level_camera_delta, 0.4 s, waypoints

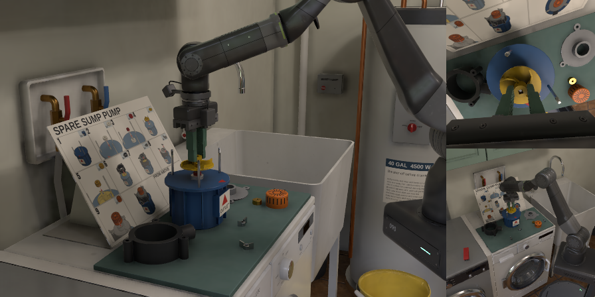R -64 353 1222, 0 100 0, 58 0 81, 22. Camera 530, 0 27 96, 100 1 0

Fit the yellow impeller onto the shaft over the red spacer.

R500514500500500500478
